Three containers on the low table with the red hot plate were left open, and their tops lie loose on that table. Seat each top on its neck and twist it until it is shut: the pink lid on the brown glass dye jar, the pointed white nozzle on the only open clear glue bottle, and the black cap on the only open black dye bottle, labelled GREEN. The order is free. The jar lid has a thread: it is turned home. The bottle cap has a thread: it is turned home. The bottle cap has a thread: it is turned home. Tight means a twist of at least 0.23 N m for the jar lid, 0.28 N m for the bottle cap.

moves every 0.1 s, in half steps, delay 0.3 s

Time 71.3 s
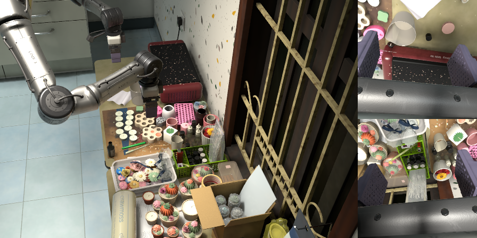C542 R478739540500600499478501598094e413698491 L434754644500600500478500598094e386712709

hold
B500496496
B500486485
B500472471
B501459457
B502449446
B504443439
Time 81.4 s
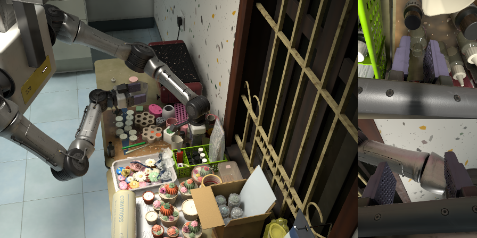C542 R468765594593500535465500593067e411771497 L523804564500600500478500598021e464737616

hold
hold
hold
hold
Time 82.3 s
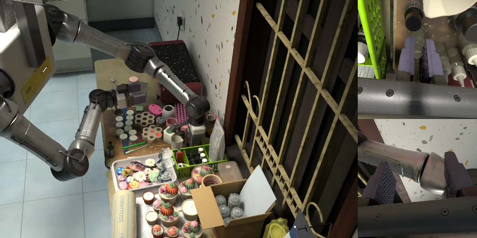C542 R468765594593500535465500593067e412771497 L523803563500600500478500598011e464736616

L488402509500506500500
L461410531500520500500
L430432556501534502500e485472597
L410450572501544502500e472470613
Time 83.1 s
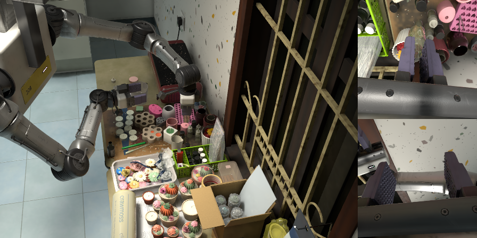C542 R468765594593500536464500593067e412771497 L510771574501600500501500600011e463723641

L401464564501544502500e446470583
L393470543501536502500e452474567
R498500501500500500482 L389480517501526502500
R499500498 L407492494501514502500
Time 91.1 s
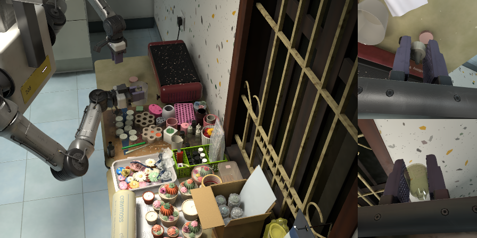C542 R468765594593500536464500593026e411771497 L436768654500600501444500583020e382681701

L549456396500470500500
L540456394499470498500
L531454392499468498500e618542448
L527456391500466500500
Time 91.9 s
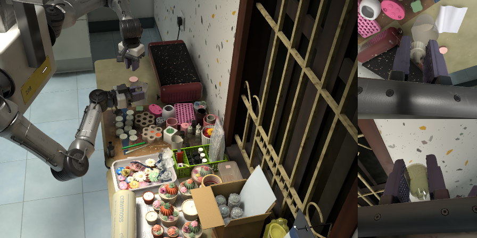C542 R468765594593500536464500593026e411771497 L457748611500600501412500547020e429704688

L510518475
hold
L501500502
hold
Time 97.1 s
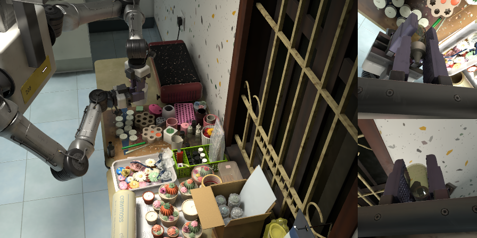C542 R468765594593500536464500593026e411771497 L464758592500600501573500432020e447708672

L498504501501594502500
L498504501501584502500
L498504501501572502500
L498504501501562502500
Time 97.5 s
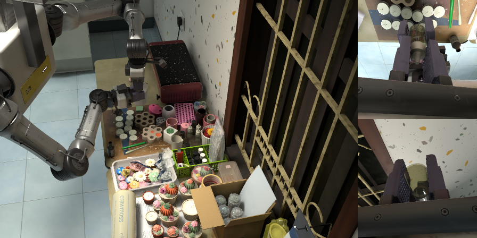C542 R468765594593500536464500593026e411771497 L464758592501600500496500400020e447707672

L500504500500550500500
L500504500500540500500
L501504502502528499500e502490501
L501504502502518499500
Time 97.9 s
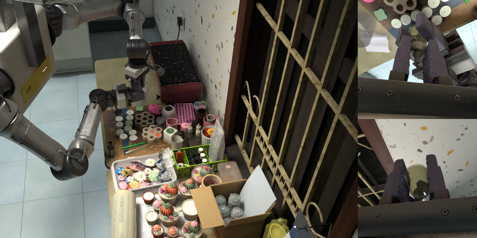C542 R468765594594500535465500594026e411771498 L463758592500600500446500416020e448706672

hold
L501504502500506500500
hold
hold
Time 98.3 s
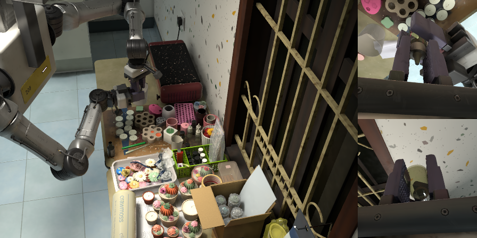C542 R468765594594500534466500594025e411771498 L463758592500600500431500427020e448705672

R499498498500498500516
hold
hold
hold
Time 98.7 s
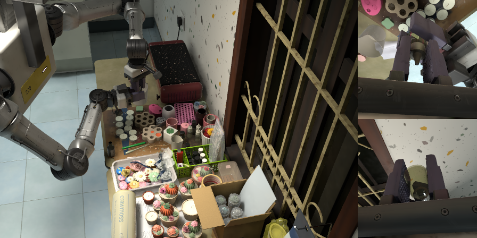C542 R468765594594500535465500594025e411771498 L464758592500600500430500429020e448705672

R498502501
hold
R500500500500500500514 L502498499500496500500
R500500500 L507498502500478500500
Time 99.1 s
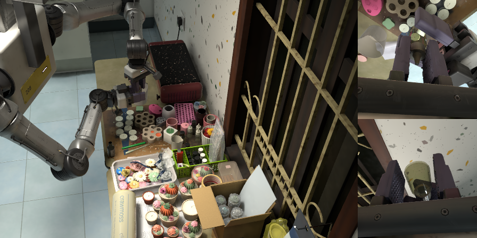C542 R468765594594500535465500594041e411771497 L464759592500600500429500430020e448705672

R500500500500500500517 L514500505500456500500
L521500509500428500500
L528500511500408500500
L532500510500398500500
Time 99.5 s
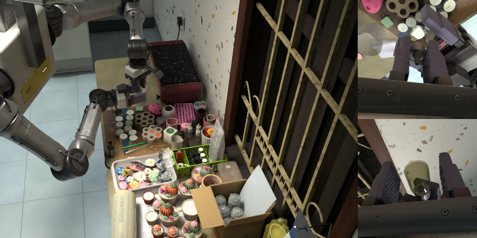C542 R468765594594500535465500594055e411771497 L464758593500600500434500425020e448705672

L534502510500394500500
L535502505502394499500
L536504503502392499500e508502492
L537506498500392500500e510504489
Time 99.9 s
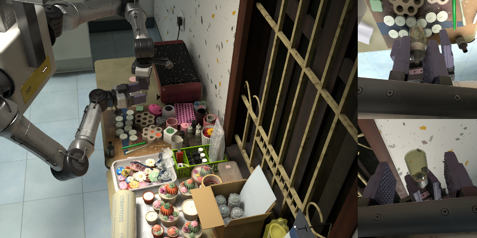C542 R468765594594500535465500594067e411771497 L471759595500600500501500400020e447706673

L538506494499394498500e512508484
L541510489499394498500e517508479
L543514482500394500500
L547516473500392500500
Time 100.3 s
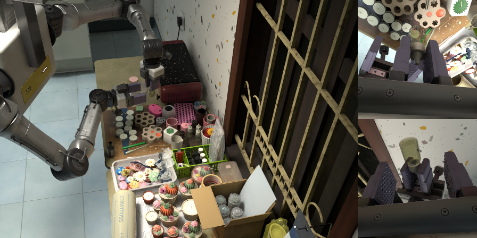C542 R468765594594500535465500594067e411771497 L478759595500600500566500425020e448707671

L548520464500394500500
L551522459500394500500
L551522459499392498500
L550522462501392498500e528518449
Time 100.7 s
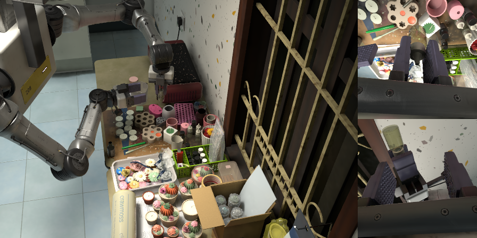C542 R468765594594500535465500594067e411771497 L487762592500600500600500495020e453710665

L550522462500394500500e526514450
L552520461500394500500
L552522461500394500500
L552522461499392498500
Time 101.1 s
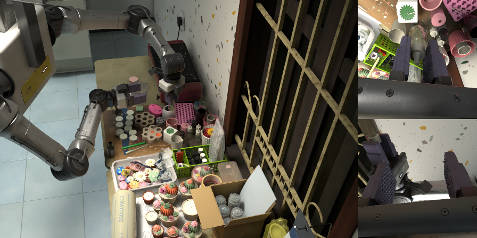C542 R468765594594500535465500594067e411771497 L499768582500600500566500575020e459716655

L551524459499394498500
L558530453499404498500
L563538450499418498500
L550556462500452500500e513520426
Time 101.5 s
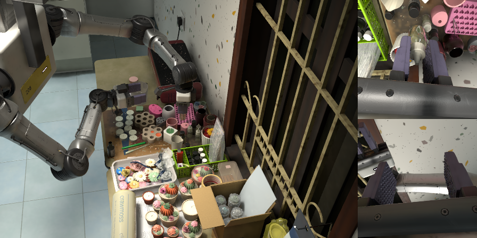C542 R468765594594500535465500594067e411771497 L509772574499600500502500600020e464720642

L531572475502484499500e503522443
L514578490501498498500e495530464
L502576499e490532478
L499572502
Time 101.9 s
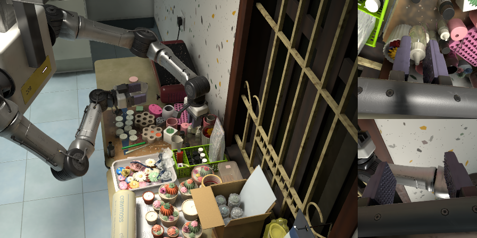C542 R468765594594500535465500594067e411771498 L522783564499600500446499584020e467725626

L501562502
L500548500
L500530500
L501514502
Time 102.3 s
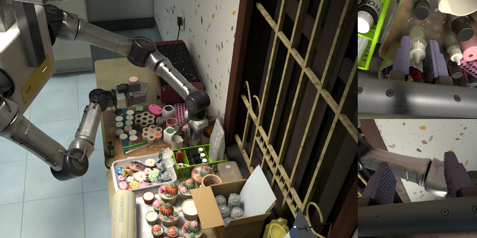C542 R468765594594500535465500594067e411771497 L523799564500600501446500584020e466732619

hold
hold
hold
L500502500500500500510
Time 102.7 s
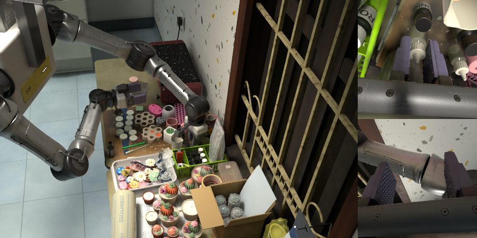C542 R468765594594500535465500594067e411771497 L523804564500600500446500584020e465735616

L500502500500500500508
hold
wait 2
L500500500
hold
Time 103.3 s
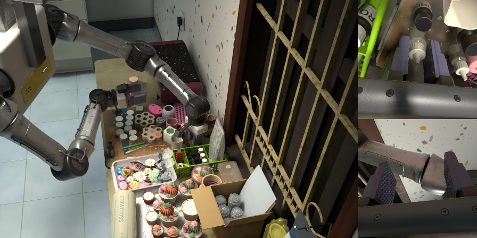C542 R468765594594500535465500594067e411771497 L523804564500600500446500584027e465735616

hold
R500500500500500500527 L500478500
L500452500
L502432508500506500500
L506428521500516500508
L511452555500546500500e507466550
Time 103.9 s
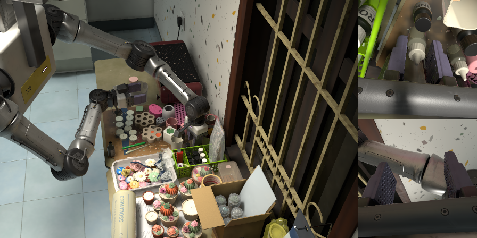C542 R468765594594500535465500594067e411771497 L523804564500600500446500584028e465735617

L515480587501574502515
L518494605501588502500
L518496607500590500516
L520500604500584500500
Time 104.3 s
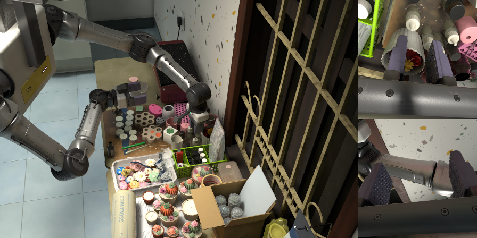C542 R468765594594500535465500594079e411771497 L524790567501600500455500589028e466728625

L518506599500574500500
L515512579500548500500
L509518558500522500500
L506514529
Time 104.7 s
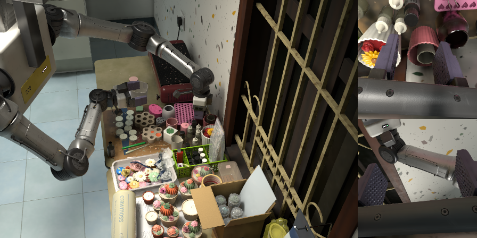C542 R468765594594500535465500594094e411771497 L528789589500600500517500599048e464725639

Le502494501
hold
hold
L499518502
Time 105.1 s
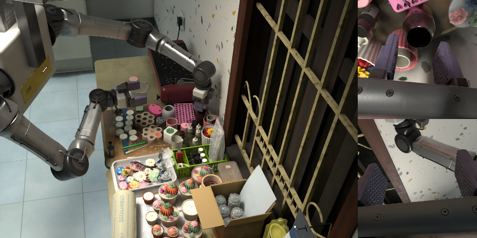C542 R468765594594500535465500594094e411771497 L531792605500600500546500589048e461725644

L499536504
L499540502
L500532500
L502520499
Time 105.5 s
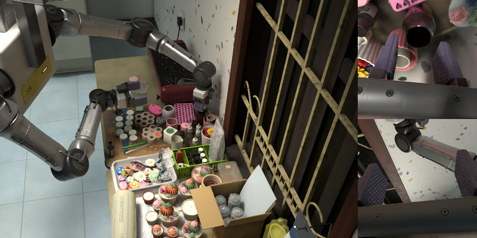C542 R468765594594500535465500594094e411771497 L531793605500600500546500589048e462725644

L502510499500502500476
hold
hold
hold
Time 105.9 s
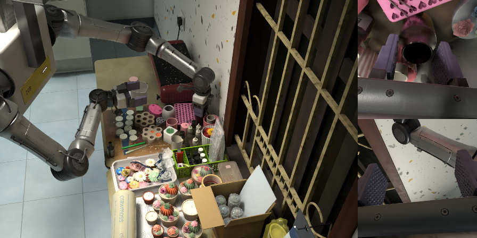C542 R468765594594500535465500594094e411771497 L531800605500600500546500589048e461728641

hold
hold
hold
hold
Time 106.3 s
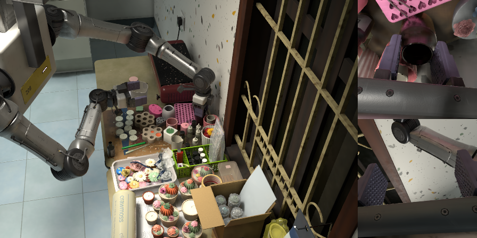C542 R468765594594500535465500594094e411771497 L531801605500600500546500589041e462728641

L500478500
L500456500
L501440502
L501434502
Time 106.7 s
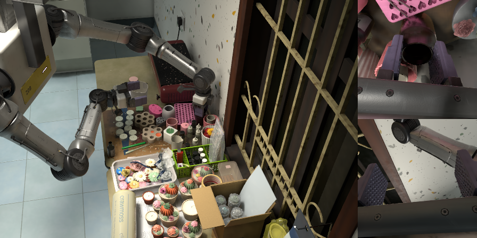C542 R468765594594500535465500594094e411771497 L531800605500600500546500589038e462729641

L498416499
L489404497e502452531
L457410495500502500500
L421426492501504502500
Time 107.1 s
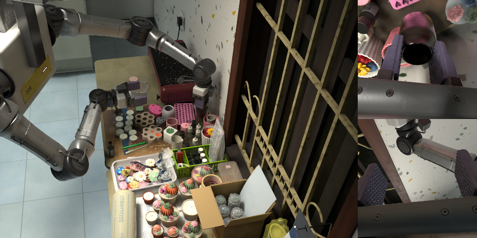C542 R468765594594500535465500594094e411771497 L531789606500600500546500589038e462724645

L394446489501504502500
L385456487501506502500
L385460487501506502500
L386460485498506501500e462482552
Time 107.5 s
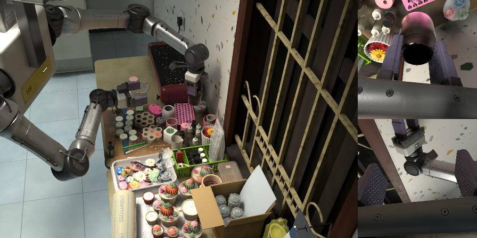C542 R468765594594500535465500594094e411771497 L519769604500600500548499588038e458715656

L386462483498506501500e468480542
L383468480e473484532
L383478473501504502500
R500502500500500500482 L390488467
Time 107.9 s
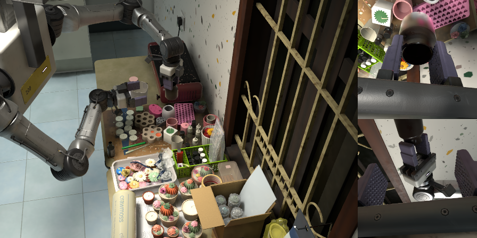C542 R468765594594500535465500594094e411771497 L494760601501600500552499586038e450711668

L411496468
R502500499500500500460 L438500477
R502498499500500500460 L468500488
R500498500500500500460
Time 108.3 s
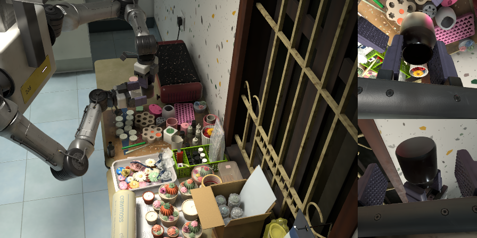C542 R468765594594500535465500594093e411771497 L470756595501600500554499584038e446710673

R500500500500500500467
hold
hold
hold
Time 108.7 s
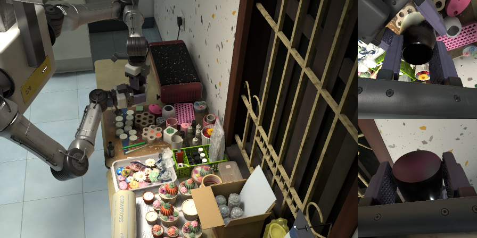C542 R468765594594500535465500594062e411771497 L464756593500600500554499584038e446711673

hold
hold
hold
L500500500500500500522
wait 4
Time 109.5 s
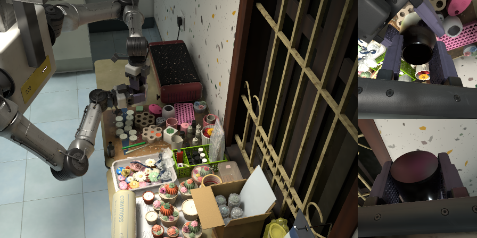C542 R468765594593500535465501593052e411771497 L464756593500600500554500584038e446711673

hold
hold
hold
L501476502
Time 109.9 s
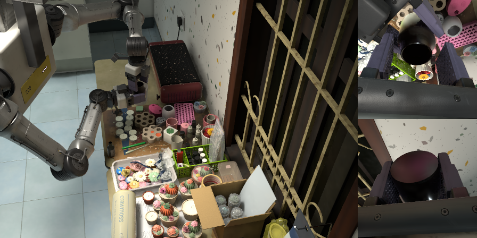C542 R468765594594500535465500594052e411771497 L464756593500600500554500584060e446711673

L499456511
L492458548500498500500
L486478589501492502500
L480508611501478502500
L479536613500466500503
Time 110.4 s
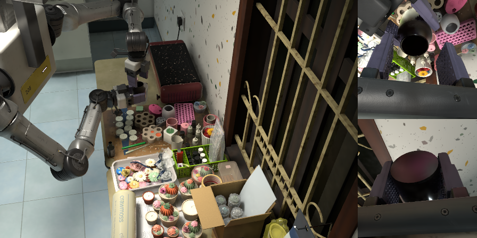C542 R468765594594500535465500594052e411771497 L464751594500600500554500584060e446709674

L479550609500458500500
L481552607502456499504
L481552607502454499500
L481554608500454500500
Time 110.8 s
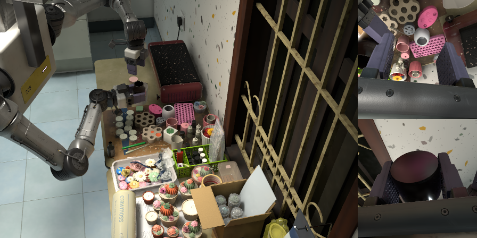C542 R468765594593500535465500593052e411771497 L460753618500600500537500593060e426703689

L482554610500454500500
L481556607500456500500
L483564600500460500500e449482512
L484572595500464500503
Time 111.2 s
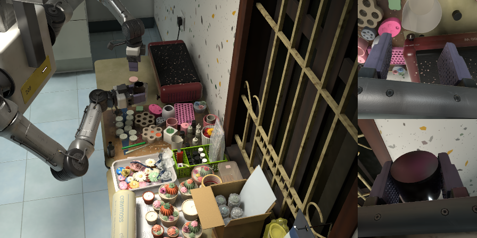C542 R468765594594500535465500594052e411771497 L456765642500600500503500600064e405696698

L486580587502470499500
L486590578502474499500
L489596567500482500500
L490596556500488500500
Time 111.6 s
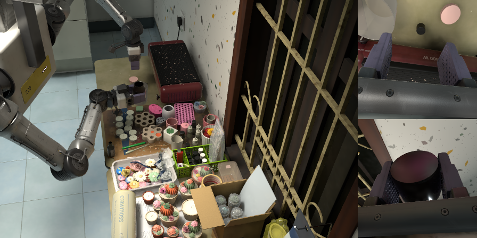C542 R468765594594500535465500594052e411771497 L452780663500600500474500597064e393691701

L494582539
L497560521
L499532511
hold
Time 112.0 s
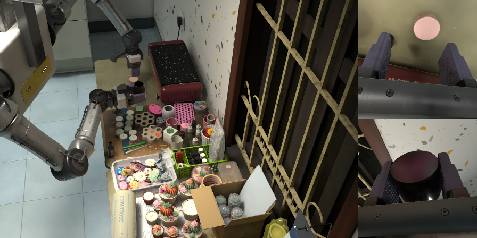C542 R468765594594500535465500594052e411771497 L450798676499600500463500593067e397694700

hold
hold
hold
L499516502500498500493
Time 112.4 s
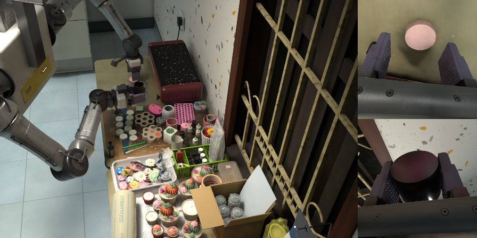C542 R468765594594500535465500594052e411771497 L449806679500600500462500593067e401698699

L497534505
L499538502
L501532502
L501520502
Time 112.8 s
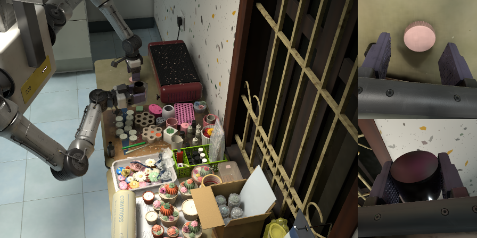C542 R468765594594500535465500594052e411771497 L449809680500600500461500592067e401698699

L500510500500500500479
hold
hold
hold
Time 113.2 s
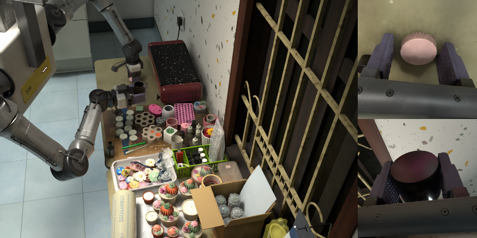C542 R468765594594500535465500594052e411771497 L449814680500600500461500592060e405702698

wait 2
L501474496
L502442491
L502408485
L504388478
